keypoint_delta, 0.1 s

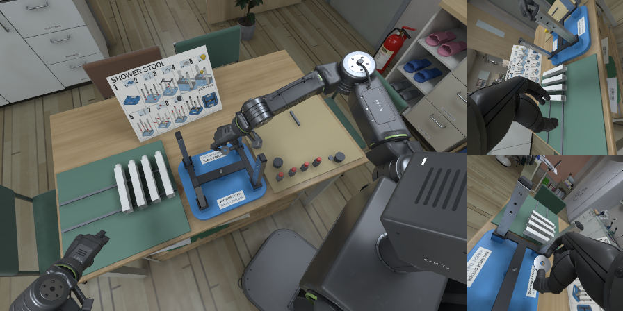R -17 710 398, 1 100 0, -100 1 -8, 15, tips 14 20 91, 14 57 92, 5 38 53, -9 35 47, -18 35 43. L -358 691 76, -33 94 12, -38 -1 -92, 35, tips 13 -16 105, 20 -63 106, 5 -63 106, -8 -34 56, -18 -33 50. Base. Camera 1683, 2 88 47, 100 -2 0

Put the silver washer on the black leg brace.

R489568492482501500513500499t500504498i501494497r500500500l500500500 L500500500t500500500r500500500l500500499 B500500500
